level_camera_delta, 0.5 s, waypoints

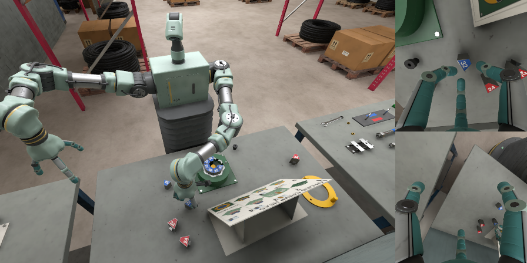R -480 549 347, 0 100 0, 95 0 30, 142, tips 0 -82 147, 71 41 147, -71 41 147. L -50 765 319, 0 100 0, 60 0 -80, 34, tips 0 41 147, 15 -9 147, -15 -9 146. Base. Camera 1702, 0 73 69, 100 0 0

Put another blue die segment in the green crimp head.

R500500500500500500500 L501545501500500500501i500500501m500500501 B500500500
